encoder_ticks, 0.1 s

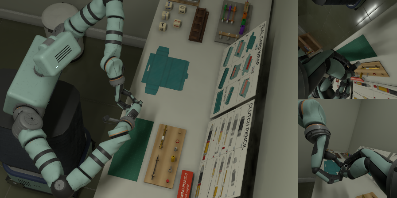R joints 84 66 -46 110 -67 39 171, 526 -18 170, -22 69 -69, 56 67 49, 9, tips 13 26 105, 19 48 106, 4 47 106. L joints 154 57 -112 125 90 -37 -38, 522 -6 149, 89 -15 -43, 42 65 64, 9, tips 13 -25 105, 17 -48 105, 3 -46 104. Torso joints 91. Base. Camera 794 -970 1777, -11 52 -84, 97 24 2
3009,2799,1522,3305,1283,2496,3992,9,13,26,105,19,48,106,4,47,106,3798,2697,771,3473,3069,1623,1620,9,13,-25,105,17,-48,105,3,-46,104,91,0,0,2048

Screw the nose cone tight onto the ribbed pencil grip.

3101,2867,1381,3316,1410,2398,3974,0,13,33,103,18,43,105,4,44,104,3796,2694,771,3471,3066,1625,1621,0,14,-47,97,17,-36,99,4,-40,102,92,0,0,2048
